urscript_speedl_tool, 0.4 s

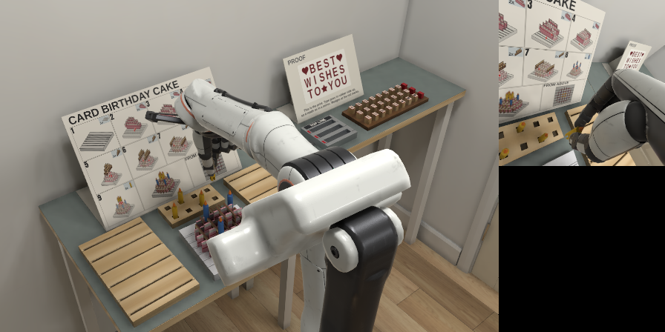R -87 818 1034, -1 100 1, 22 -1 98, 0, tips 21 51 176, 23 80 178, 10 62 91, -14 58 81, -31 59 73. Base. Camera 973, 0 62 78, 100 0 0

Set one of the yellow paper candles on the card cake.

speedl(in_tool([-0.110, -0.171, -0.095, 0.02, 0.00, 0.06]), a=5)
rq_move(254)
set_thumb([0.000, 0.000, 0.000])
set_index([0.000, 0.000, 0.000])
set_middle([0.000, 0.003, -0.002])
set_ring([-0.002, 0.005, -0.002])
set_little([0.000, 0.000, 0.000])
set_base([0.000, 0.000, 0.000])
